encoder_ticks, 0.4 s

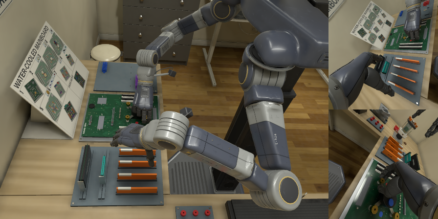R joints 34 47 -91 97 63 -61 -27, 373 35 40, 0 -1 -100, 8 100 -1, 21, tips 15 29 124, 24 65 125, 6 65 126, -10 41 63, -22 40 57. L joints 86 62 -73 107 86 -81 -30, 413 309 191, 0 0 -100, -71 70 0, 96, tips 15 12 123, 21 -106 124, 4 -106 125, -13 -107 122, -28 -104 102. Torso joints 608. Base. Camera 424 746 825, -12 -69 -72, -99 6 10
2433,2578,1014,3152,2760,1354,1738,21,15,29,124,24,65,125,6,65,126,-10,41,63,-22,40,57,3031,2755,1223,3271,3024,1123,1703,96,15,12,123,21,-106,124,4,-106,125,-13,-107,122,-28,-104,102,608,0,0,2048

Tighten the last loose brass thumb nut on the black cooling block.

2427,2586,1020,3139,2799,1353,1686,20,15,29,124,24,65,125,6,63,125,-10,41,65,-21,39,60,3031,2755,1223,3271,3024,1122,1703,96,15,12,123,21,-106,124,4,-106,125,-13,-107,122,-28,-104,102,608,0,0,2048
